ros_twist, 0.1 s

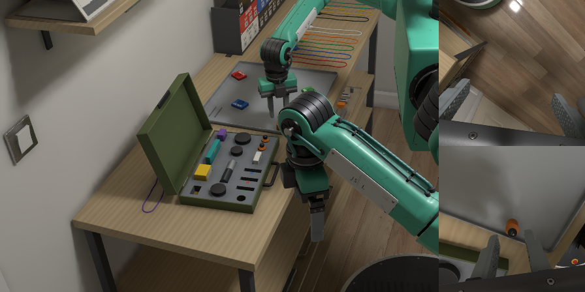R 468 -257 71, 0 0 -100, -95 -32 0, 34. L 342 491 343, -1 0 -100, -30 96 0, 110. Base. Camera 295 1333 1118, 19 -79 -59, -98 -16 -10

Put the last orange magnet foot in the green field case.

right_twist: {linear: {x: -0.004, y: 0.005, z: -0.038}, angular: {x: 0.00, y: 0.00, z: 0.00}}
right_gripper: {position: 0.034}
left_twist: {linear: {x: 0.000, y: 0.000, z: 0.000}, angular: {x: 0.00, y: 0.00, z: 0.00}}
left_gripper: {position: 0.110}
cmd_vel: {linear: {x: 0.000, y: 0.000}, angular: {z: 0.00}}
